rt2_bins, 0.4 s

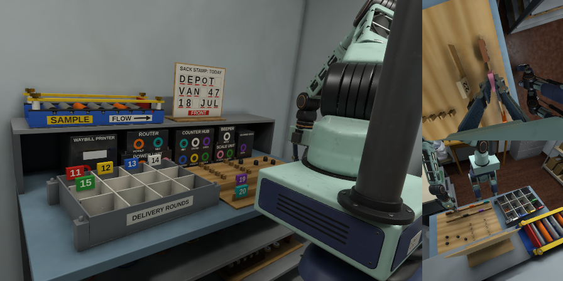R 362 -389 836, 0 0 -100, -100 2 0, 11. Base. Camera -196 522 1171, 75 -62 -23, -62 -78 9

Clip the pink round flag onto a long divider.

0 130 135 178 128 128 128 255 128 128 128
